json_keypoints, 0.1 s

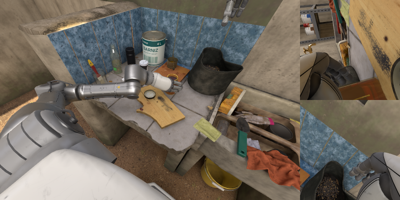R 659 108 384, 0 0 -100, 100 0 0, 104, tips 9 -10 133, 25 112 135, 7 113 135, -11 113 131. L 600 241 63, 86 -2 -51, 2 100 0, 82, tips 11 -2 134, 25 -99 136, 7 -101 135, -11 -100 131. Camera 120 48 495, 55 38 -74, 57 -82 0
{"right": {"points": [659.0, 108.0, 503.8, 596.8, 107.7, 384.0, 720.5, 107.7, 383.6], "thumb": [8.8, -9.9, 133.1], "index": [24.9, 112.2, 134.9], "middle": [6.5, 112.7, 135.4], "ring": [-11.4, 113.1, 131.4]}, "left": {"points": [496.5, 243.3, 123.6, 600.6, 292.5, 62.4, 598.9, 190.4, 62.7], "thumb": [10.6, -1.7, 133.5], "index": [25.1, -99.3, 135.5], "middle": [6.7, -100.8, 135.4], "ring": [-11.4, -99.9, 131.3]}}

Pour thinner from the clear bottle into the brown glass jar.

{"right": {"points": [658.8, 107.9, 503.9, 596.8, 107.8, 384.0, 720.5, 107.8, 383.8]}, "left": {"points": [496.2, 243.3, 124.1, 600.3, 293.9, 62.8, 598.6, 189.0, 63.1], "thumb": [10.7, -0.2, 133.6], "index": [25.1, -100.8, 135.4], "middle": [6.7, -101.3, 135.4], "ring": [-11.4, -101.4, 131.3]}}
